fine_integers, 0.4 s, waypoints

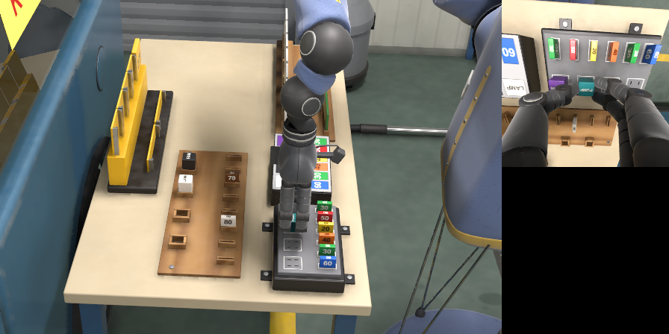R 475 280 73, 0 1 -100, -12 99 0, 22, tips 0 -21 175, 15 23 178, -15 23 178. Camera 387 1488 1067, 11 -80 -59, -99 -16 3
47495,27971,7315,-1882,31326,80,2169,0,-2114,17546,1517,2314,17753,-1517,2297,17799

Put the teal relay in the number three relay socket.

47495,27955,7352,-1858,31322,66,2946,0,-2471,17545,1517,2726,17784,-1517,2714,17830
